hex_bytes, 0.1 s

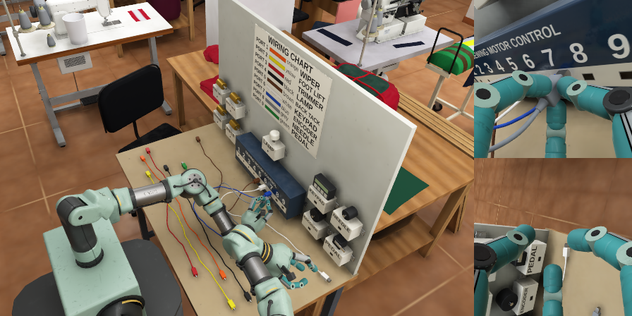R 215 1004 621, 79 62 4, -61 79 -3, 33, tips 0 -26 152, 20 11 146, -20 12 146. L 133 1187 1043, 43 0 90, 90 -7 -43, 10, tips 0 13 147, 13 -3 143, -13 -4 143. Base. Camera 1287, 2 68 74, 100 -2 0

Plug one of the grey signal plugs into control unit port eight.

800800800800800800C528008008008008008008008008007BF8298387EE80580FFFF800800800800800800800800800800800800
